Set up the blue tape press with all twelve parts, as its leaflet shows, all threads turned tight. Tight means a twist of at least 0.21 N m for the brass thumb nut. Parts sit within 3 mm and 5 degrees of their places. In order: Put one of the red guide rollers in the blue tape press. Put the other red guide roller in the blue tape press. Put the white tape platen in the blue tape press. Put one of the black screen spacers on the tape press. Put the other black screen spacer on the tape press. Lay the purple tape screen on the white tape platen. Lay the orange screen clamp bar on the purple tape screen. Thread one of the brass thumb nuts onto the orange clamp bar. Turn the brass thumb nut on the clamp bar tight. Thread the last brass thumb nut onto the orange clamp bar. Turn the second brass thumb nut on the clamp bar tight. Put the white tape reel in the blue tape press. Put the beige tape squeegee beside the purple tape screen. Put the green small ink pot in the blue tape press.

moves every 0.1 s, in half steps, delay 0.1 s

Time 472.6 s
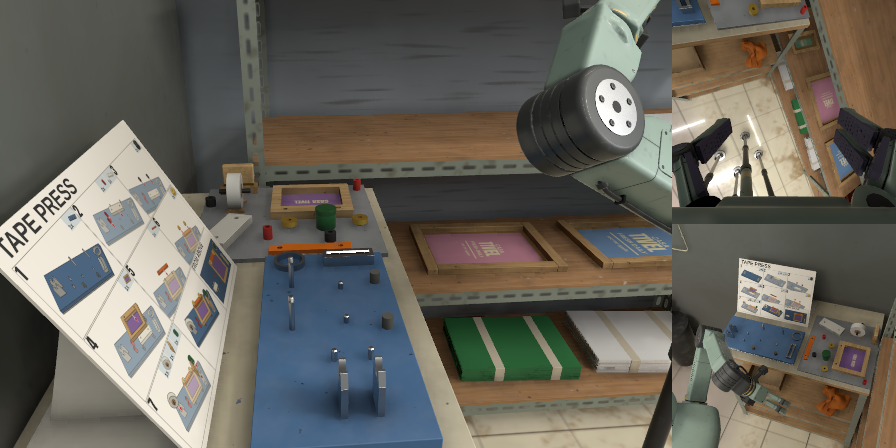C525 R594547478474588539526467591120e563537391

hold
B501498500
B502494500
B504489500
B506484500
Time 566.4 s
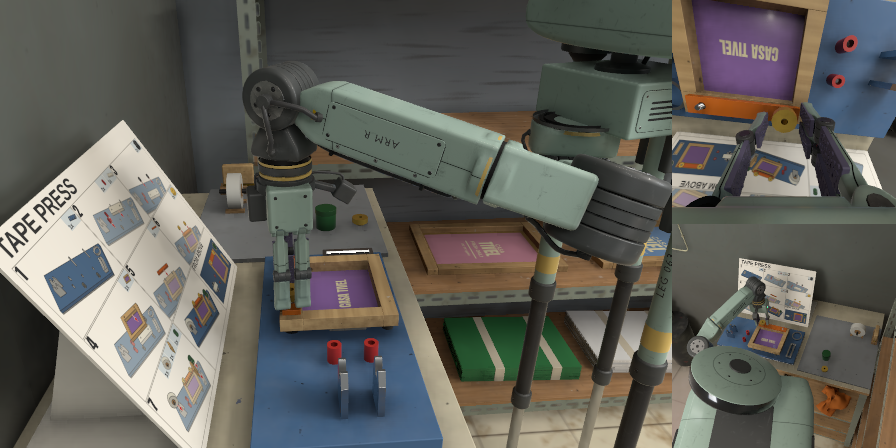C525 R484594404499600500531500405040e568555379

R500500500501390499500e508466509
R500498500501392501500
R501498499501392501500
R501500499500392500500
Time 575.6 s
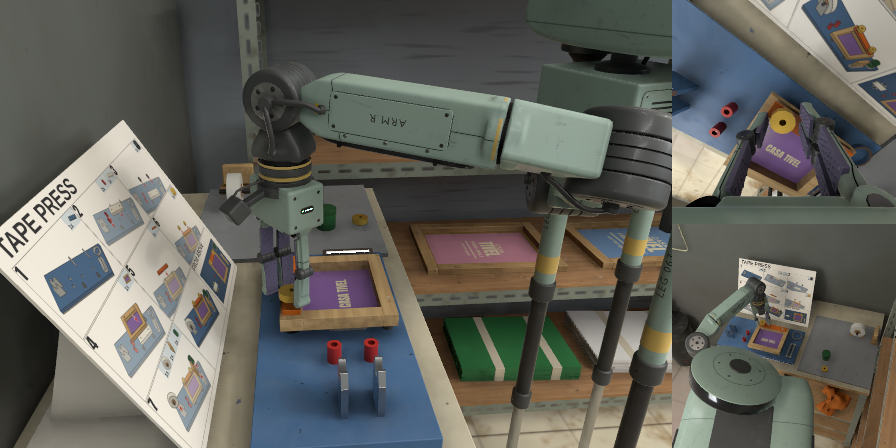C525 R484594404499600500427500569039e571544382

R500500500500392500500e500502500
R500500500500392500500
R500500500500390500500e500504497
R500500500500392500500
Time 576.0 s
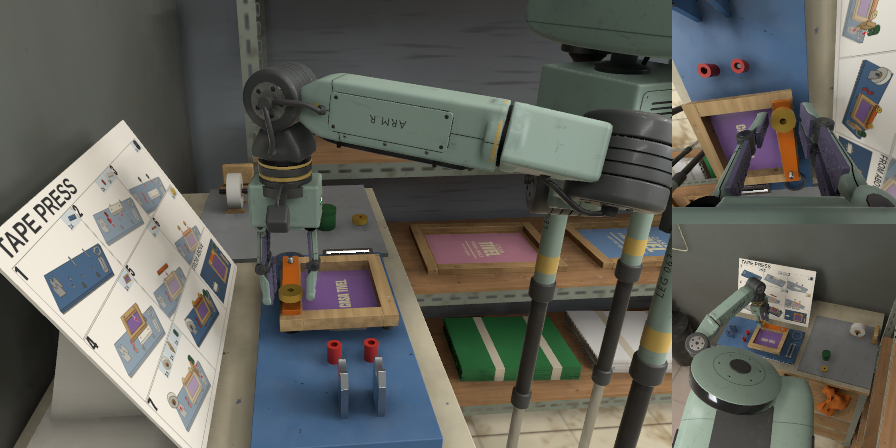C525 R484594404500600500400500493039e571544382

R500502500501392501500e506484506
R500500500500400500500
R500498500500438500500
hold
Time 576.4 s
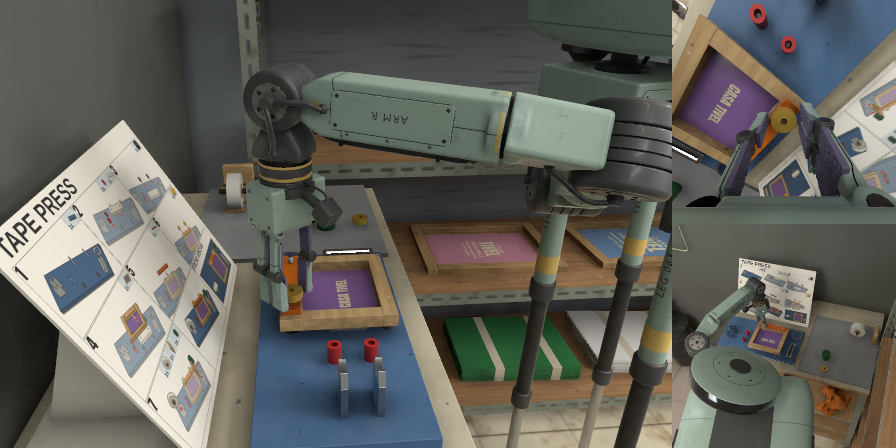C525 R484594404500600500436500423039e572541383

hold
R500500500500500500480
hold
hold
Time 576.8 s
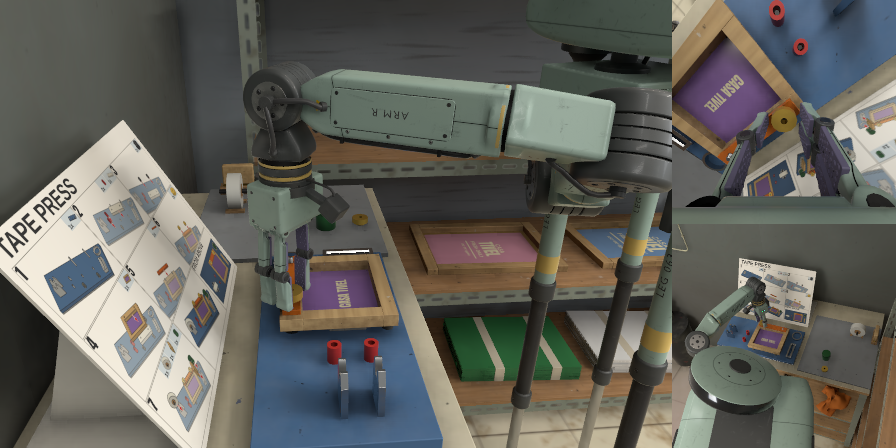C525 R484594404500600500444499417038e572540383

hold
hold
hold
R500500500500508500500
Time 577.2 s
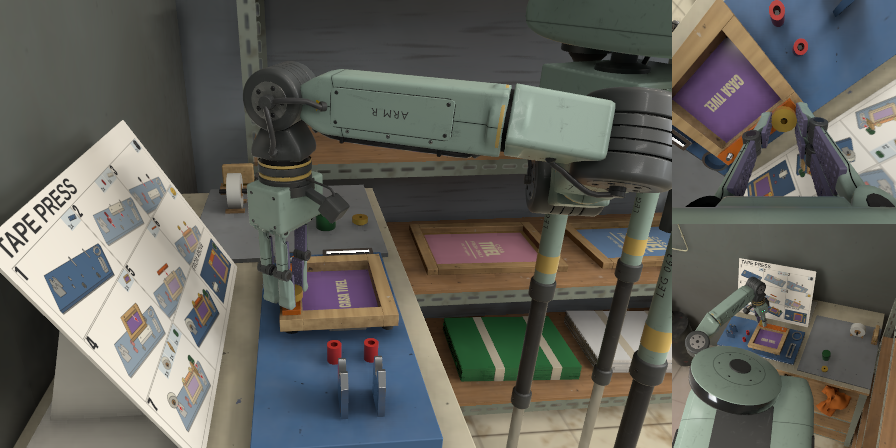C525 R484594404500600500444499417029e572540383

R500500500500546500500
R500500500500588500500
R500500500500606500500
R500500500500608500500
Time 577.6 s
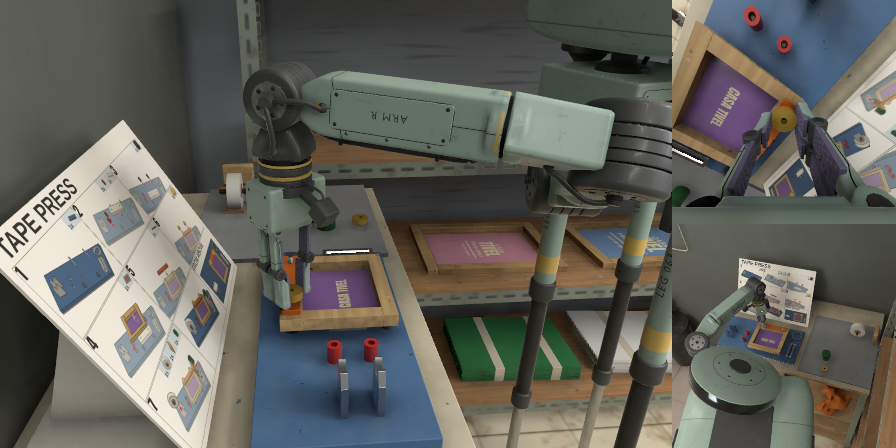C525 R484594404500600500419500441029e572543382

R500500500500610500500e490538487
R499500499500608500500
R499500499500612500500
R499500499500608500500
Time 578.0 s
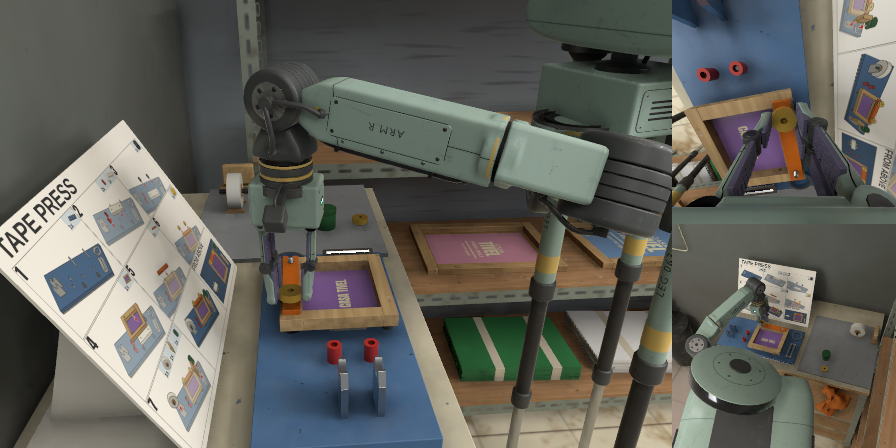C525 R485594404500600500402500520029e570550380

R497500500500608500500e496510498
R497500500500610500500e499498501
R497500500499610501500
R497500500499608501500e501494501
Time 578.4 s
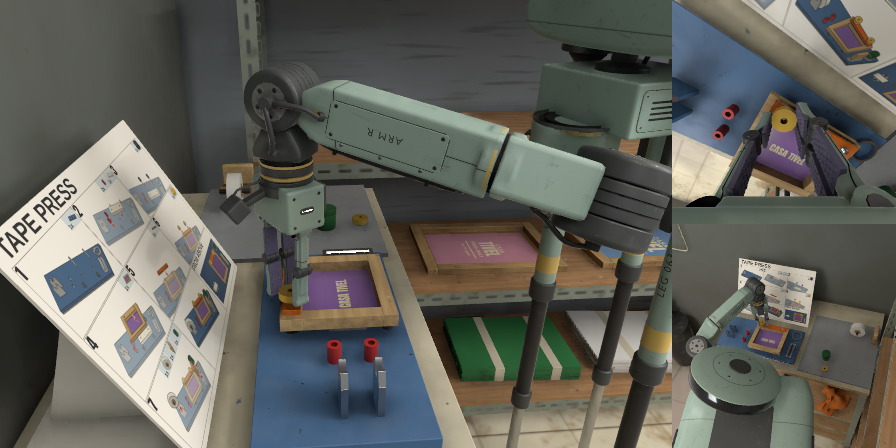C525 R485594404500600500449500586029e569553379

R496500501500606500500
R496502501500608500500e494506500
R496502501499610501500e500492503
R496502501499608501500
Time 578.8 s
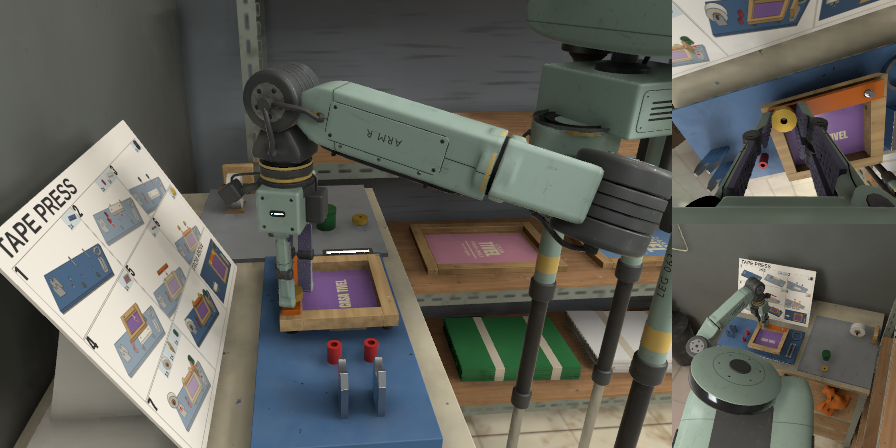C525 R485594403500600500529500596029e569554379

R497500503499608501500e497504500
R497500503500608500500e503488503
R497500503500610500500
R497502503500610500500e496508498
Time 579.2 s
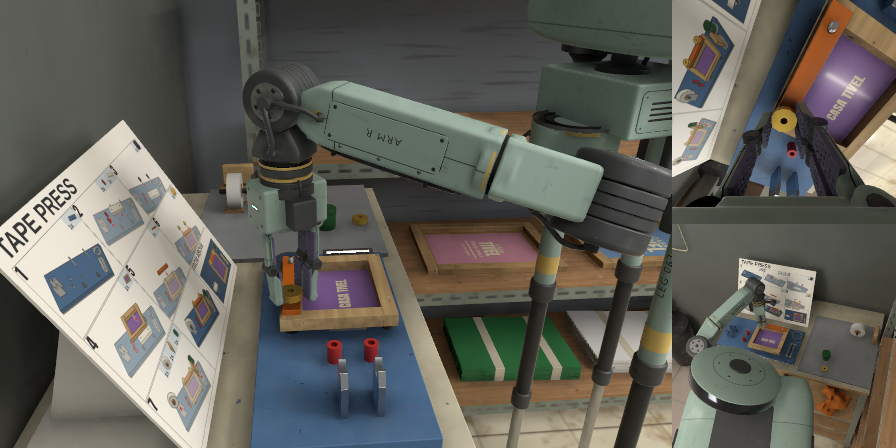C525 R485594403500600500590500543029e569553379

R498500504501612501500e501494501
R498502504501608501500
R498502504500608500500e496508498
R498502504500608500500e501494501
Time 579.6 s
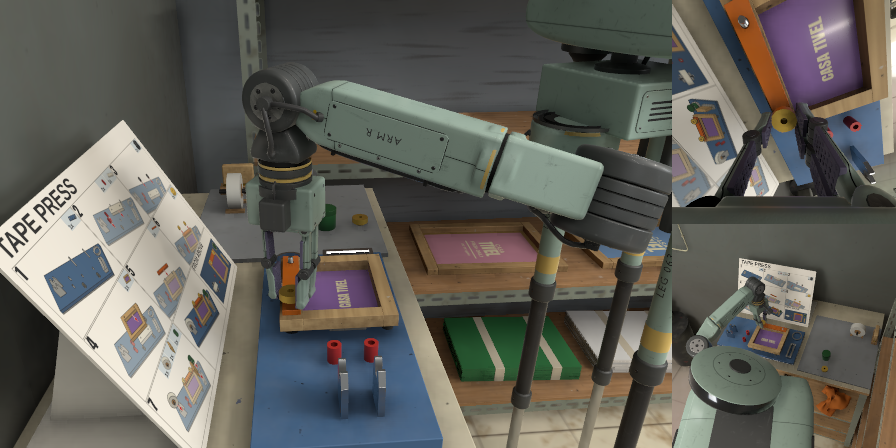C525 R484594403500600500593500462029e569554379

R498502504500608500500
R500502503500610500500
R500502503500610500500
R500502503500604500500
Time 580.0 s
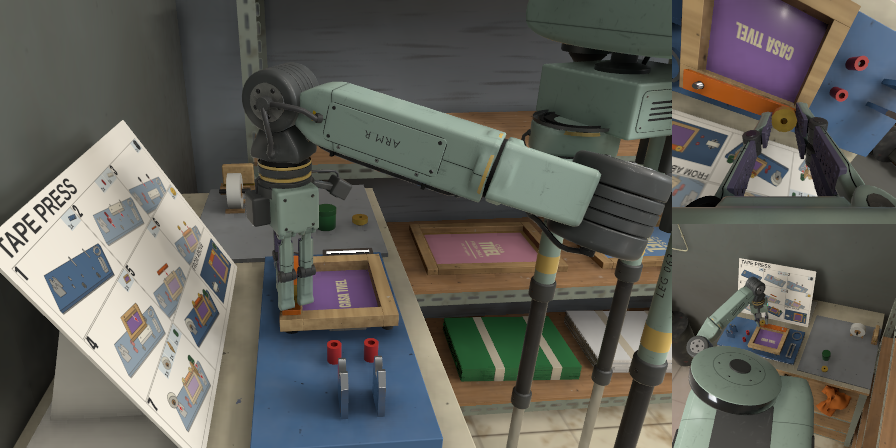C525 R484594403500600500536500407029e568555379

R500502503500562500500
hold
hold
R501500501500500500500
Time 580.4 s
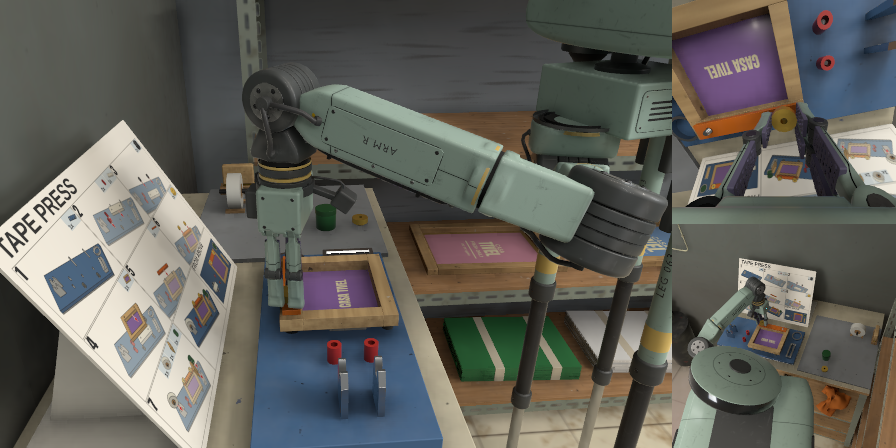C525 R484594404500600500487500401029e567559378

R501500501500500500511
hold
hold
hold
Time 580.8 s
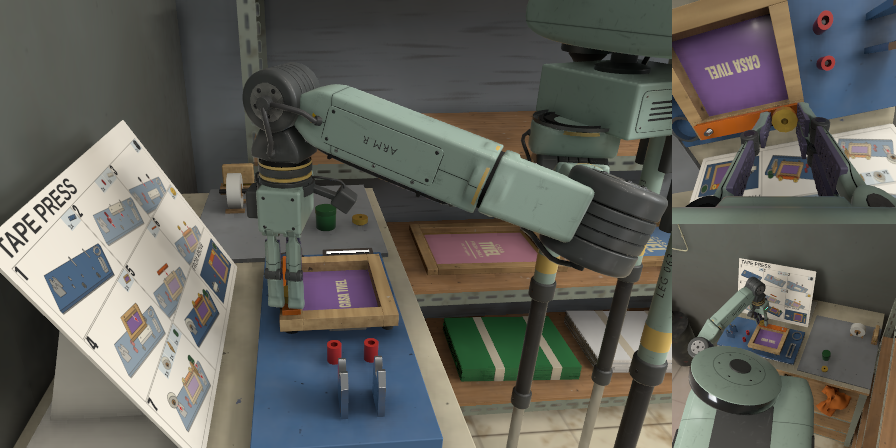C525 R484594404500600500487500401036e567559378

R500502500500492500500e506482503
R499500499500454500500e514454509
R499498499500414500500
R500498500500394500500e511462509
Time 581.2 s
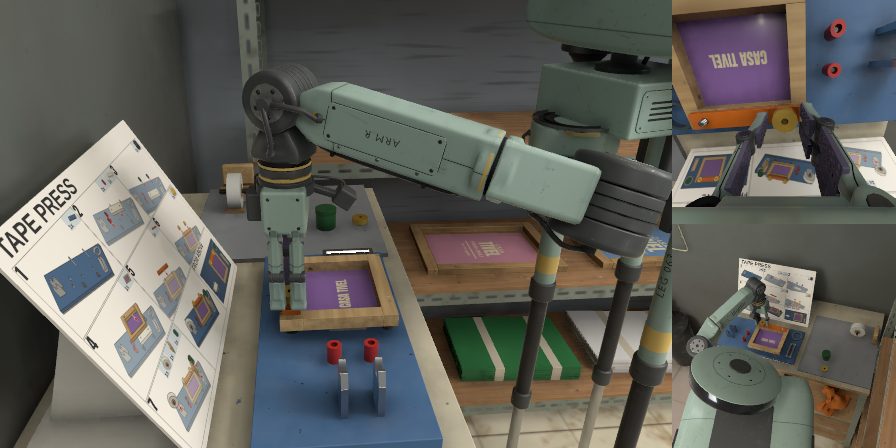C525 R484594404500600500511500401040e569554379

R500502500501392501500e508476506
R500500500501392501500
R500500500500394500500
R500498500500394500500
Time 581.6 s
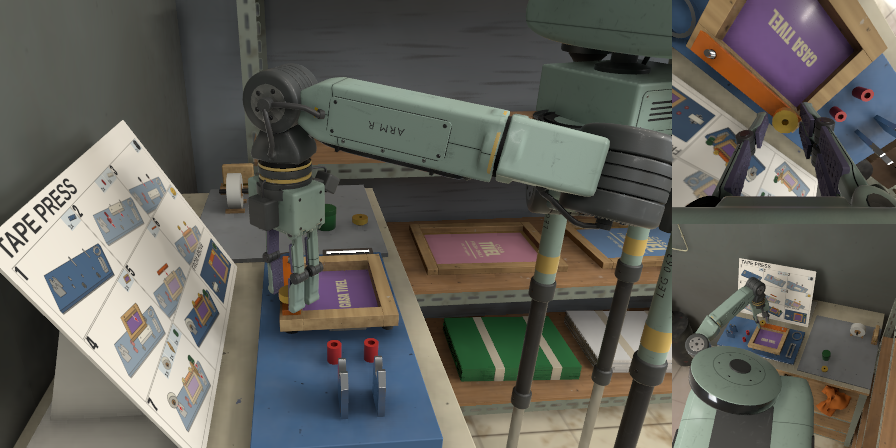C525 R484594404500600500581500441040e570548380

R500500500501392501500e506482506
R500500500501390501500e503496500
R500500500500390500500e499510496
R500500500500392500500
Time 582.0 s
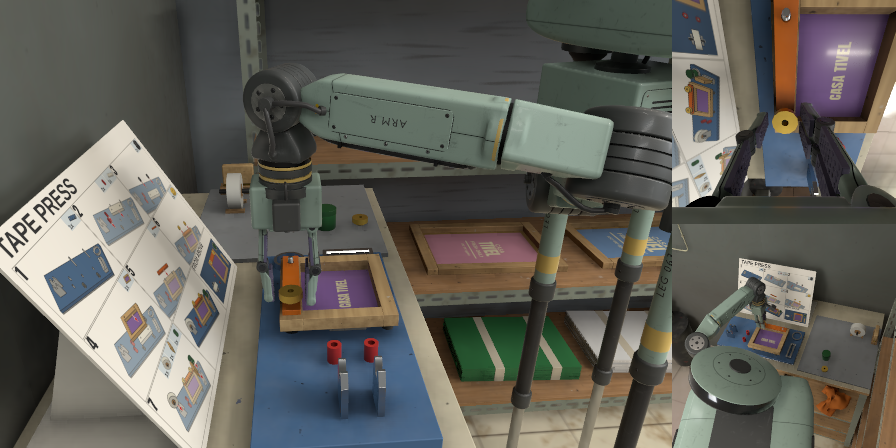C525 R484594404500600500598500519040e571544382

R500500500500390500500e499506499
R500500500500394500500
R500502500501392501500e501502499
R500498500501390501500e501504499
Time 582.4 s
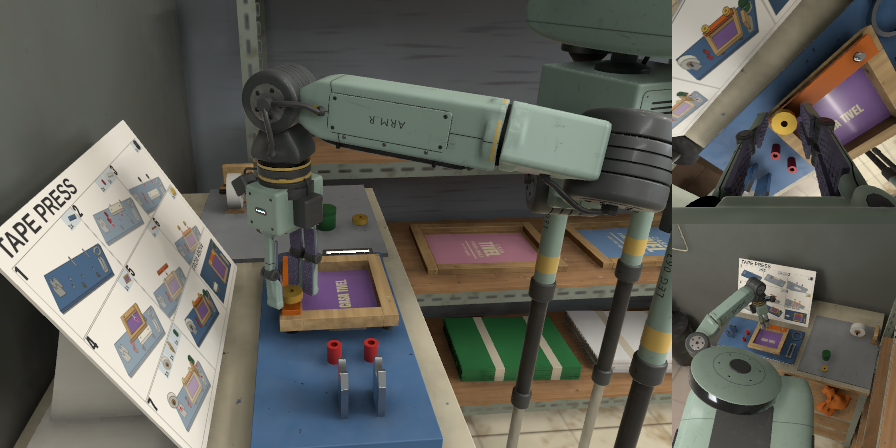C525 R484594404500600500553500585040e571544382

R500500500500392500500e499498501
R500500500500394500500e499502499
R500500500500392500500
R501500499503392500500e499504499
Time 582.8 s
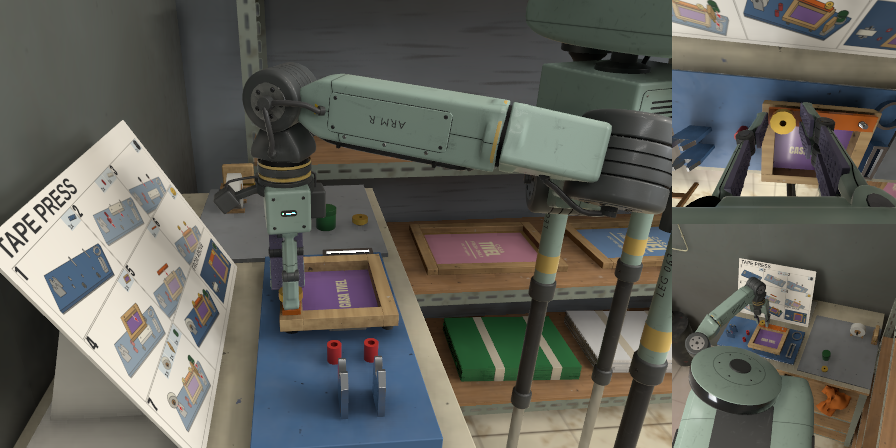C525 R484594404500600500472500596040e571545382

R500500500501392501500e501504499
R500502500500392500500e501504499
R501500501500392500500e497502500
R500500500500392500500e501496501
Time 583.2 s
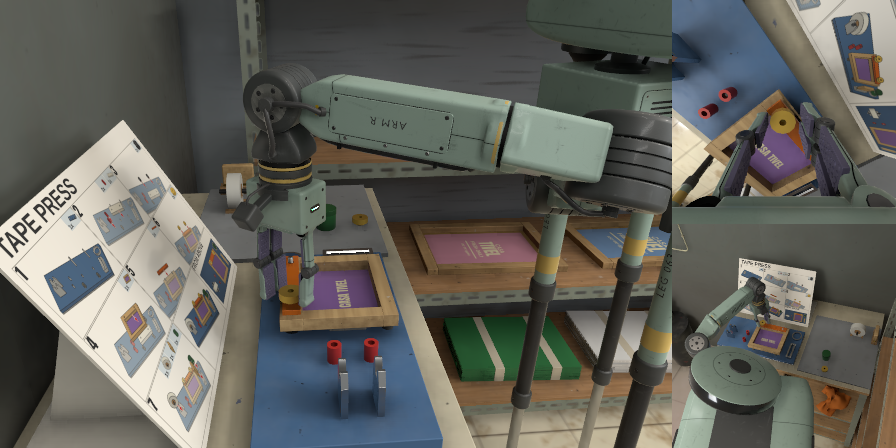C525 R484594404500600500411500545040e571545381

R500500500500392500500e499504499
R500500500500390500500
R500500500503392500500e499502499
R500498500501394501500e500500500
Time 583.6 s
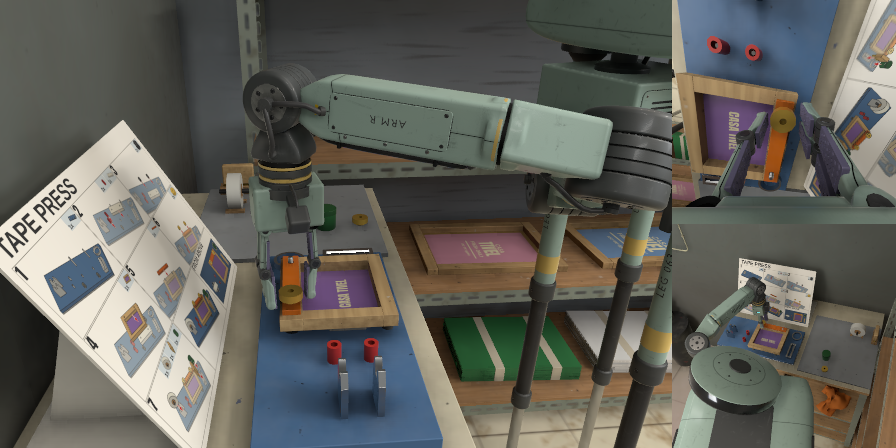C525 R484594404500600499407500464040e571544382

R500500500500398500500
R500500500500436500500
R500498500500478500500
hold
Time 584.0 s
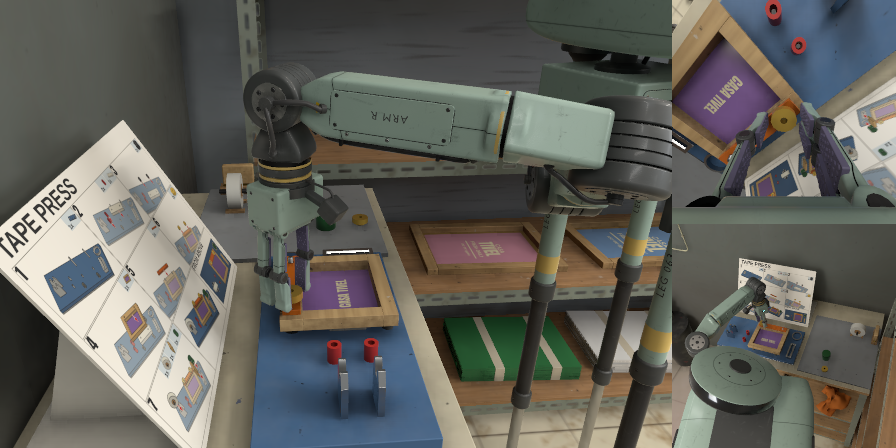C525 R484594404499600500442499418040e572542383

R500500500500500500480
hold
hold
hold
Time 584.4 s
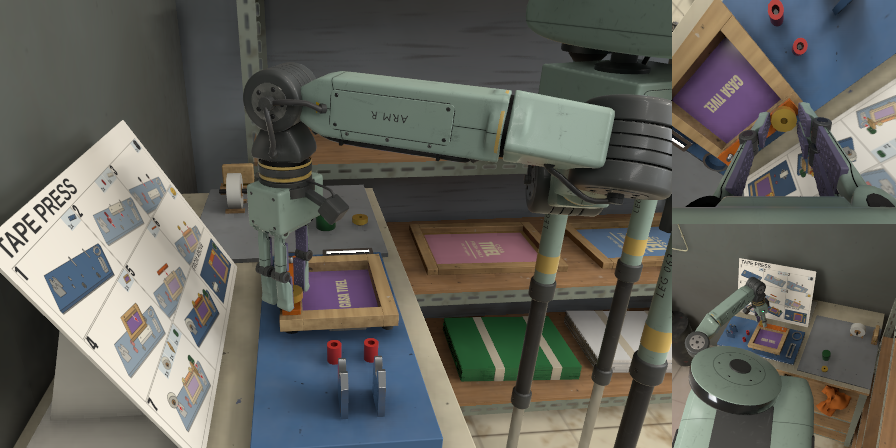C525 R484594404500600500443500418032e572541383

hold
hold
R499500499500508500500
R499500499500546500500
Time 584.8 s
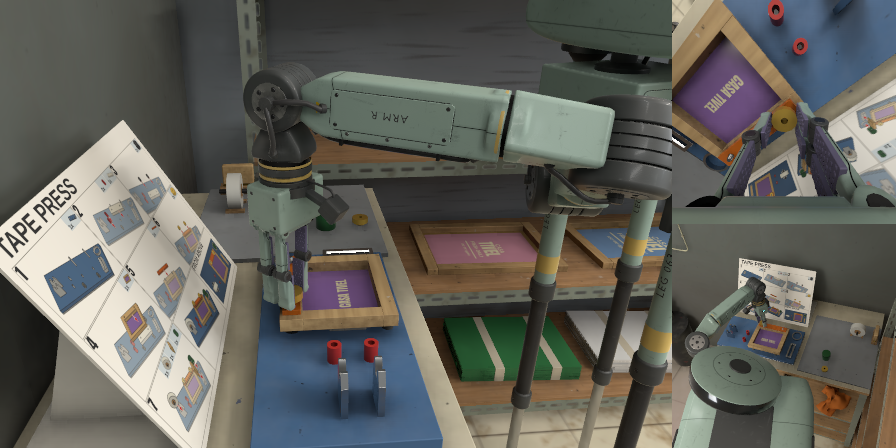C525 R484594404500600500442500418030e572541383

R499502499500588500500e493534487
R499502499500606500500
R499502499500610500500
R497500500499610501500
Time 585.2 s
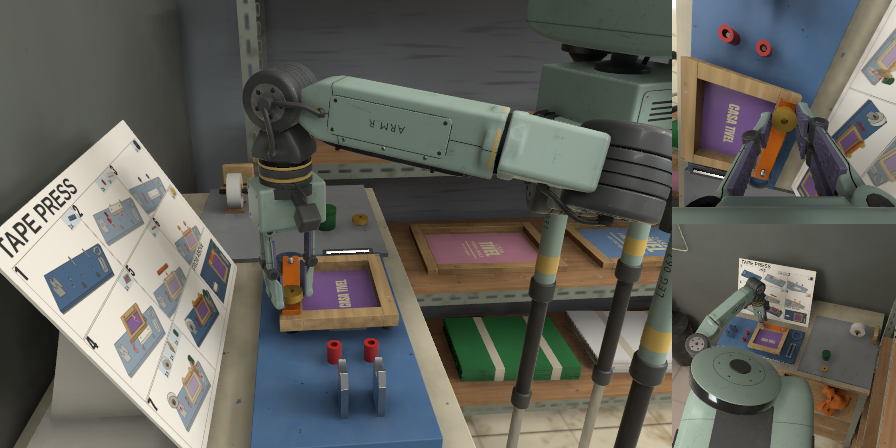C525 R485594404500600500405500469030e571547381

R497500500499610501500
R496500498500610500500
R496500498501612501500e496516496
R496500501501610501500e501504499
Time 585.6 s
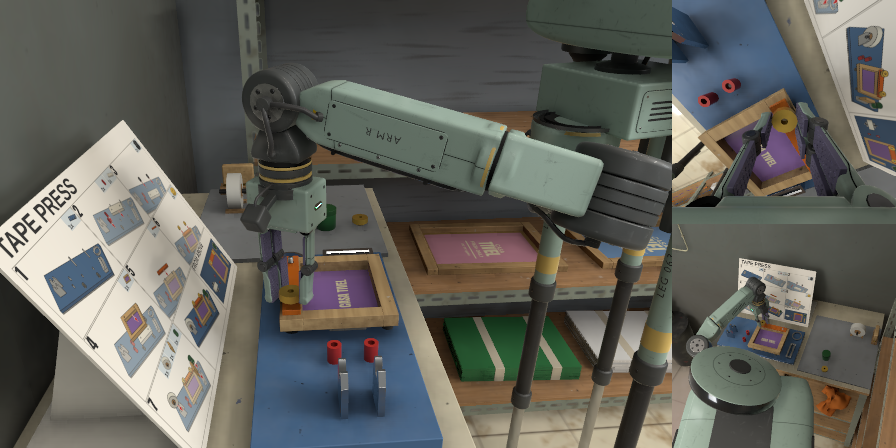C525 R485594404501600500413501550030e569552379

R496500501500608503500
R496500501500612503500e501502499
R496500501501610501500e501494501
R496500501501610501500
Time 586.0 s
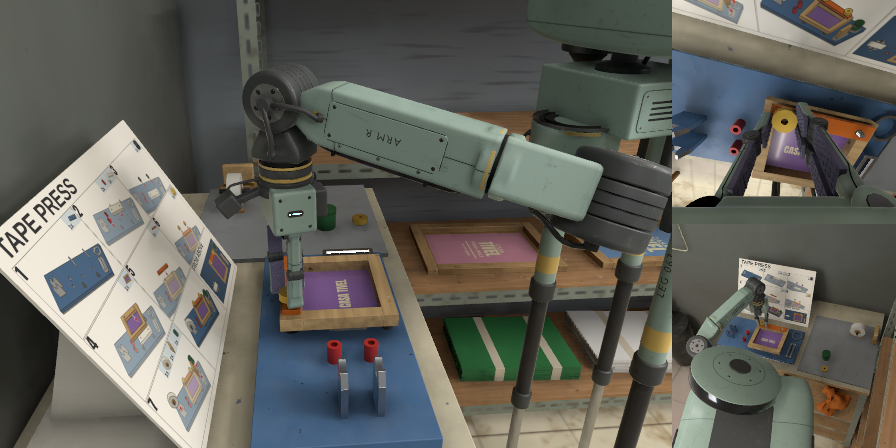C525 R485594403500600500478500597029e569553379

R497500503501610501500e503498500
R497500503501610501500
R497500503500612500500e497510497
R497500503500612500500e501494501
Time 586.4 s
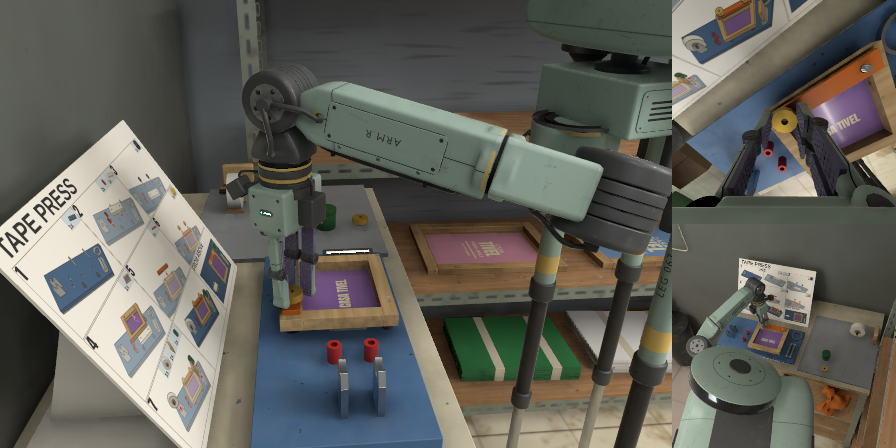C525 R484594403500600500557500582029e569553379

R497500503501610501500
R497500503501610501500e496510498
R497500503500608500500e501494501
R499500501500608500500e501494501
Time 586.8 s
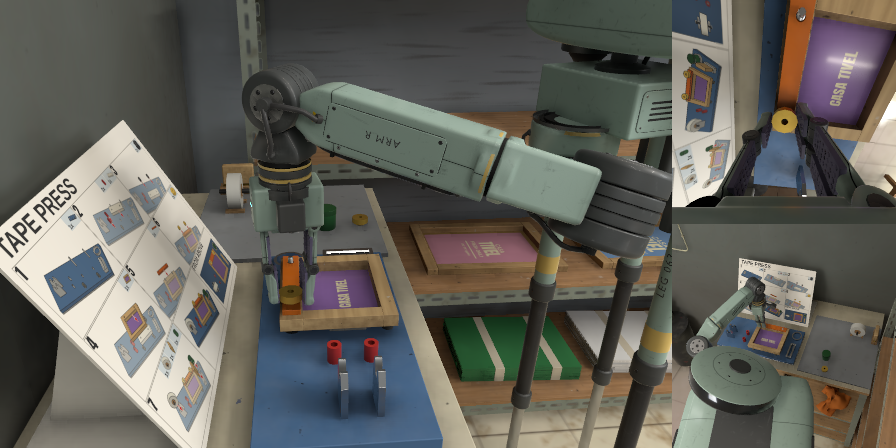C525 R484594403500600500599500513029e569554379

R499500501500610500500e500502500
R499500501500610500500e501494501
R499500501500608500500
R499500501500608500500e496508498
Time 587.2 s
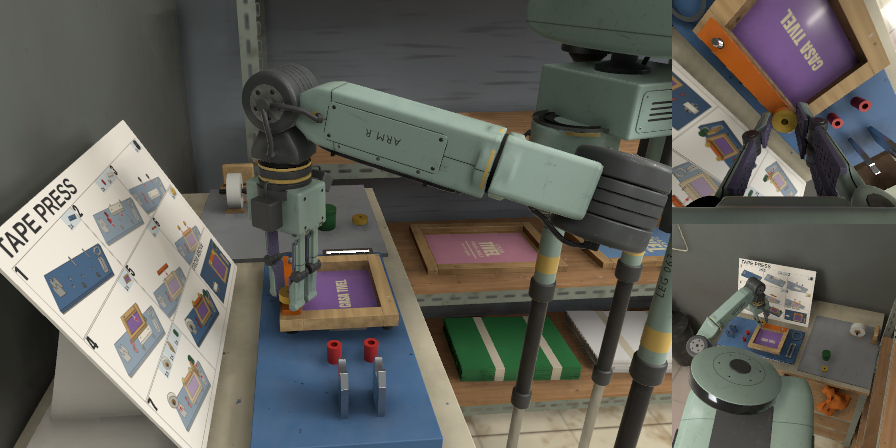C525 R484594404500600500577500436029e569553379

R499500501500610500500e501494501
R499500501500610500500
R499500501500602500500
R497500500500564500500
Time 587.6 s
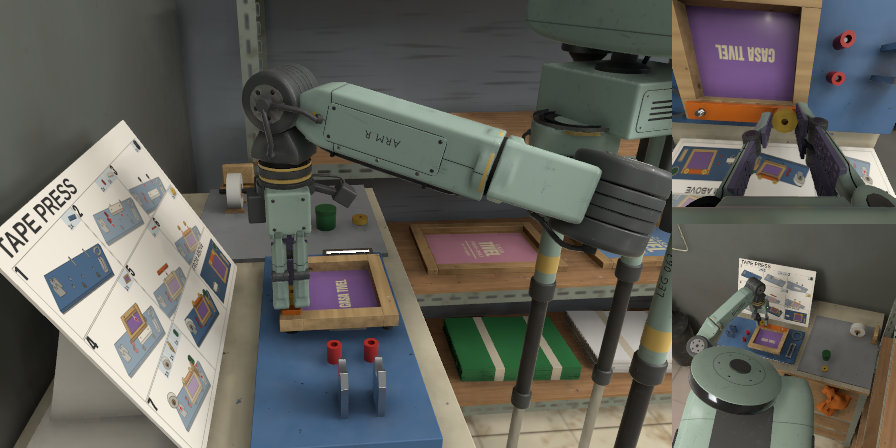C525 R484594404500600500505500400029e569554379

hold
hold
R497500500500500503500
hold
